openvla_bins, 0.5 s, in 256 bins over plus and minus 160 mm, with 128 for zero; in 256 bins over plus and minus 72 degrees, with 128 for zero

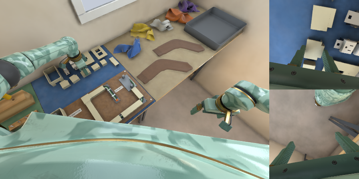R 330 113 538, 0 46 89, -99 -12 6, 110. L -323 -121 749, 0 45 89, -62 -70 35, 46. Base. Camera 645, 0 -45 -89

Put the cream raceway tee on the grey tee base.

128 128 128 128 128 128 255 158 162 77 128 128 128 83 128 128 128
